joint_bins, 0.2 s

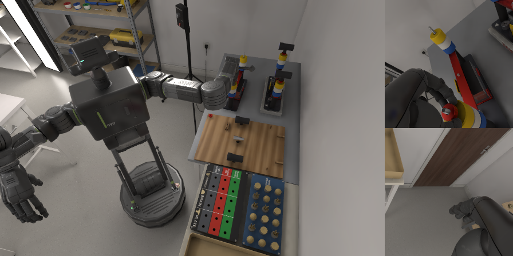R joints 98 64 -48 115 -95 109 -134, 381 -306 449, 0 0 -100, 100 0 0, 96, tips 15 -12 123, 21 106 124, 4 106 125, -13 107 122, -28 104 102. L joints 107 24 90 113 -104 -41 4, 26 675 228, 0 0 -100, 74 -67 0, 20, tips 16 -29 124, 24 -64 125, 6 -65 125, -10 -40 66, -21 -39 59. Torso joints 380. Base. Camera 848 20 1126, -56 25 -79, 46 88 -5

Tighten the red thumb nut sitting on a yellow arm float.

128 128 128 128 128 128 128 255 128 128 128 128 128 128 128 128 128 128 128 128 128 128 128 159 132 129 140 174 147 29 6 129 118 124 127 133 127 128 134 126 128 129 126 129 128 126 128 128 128 128
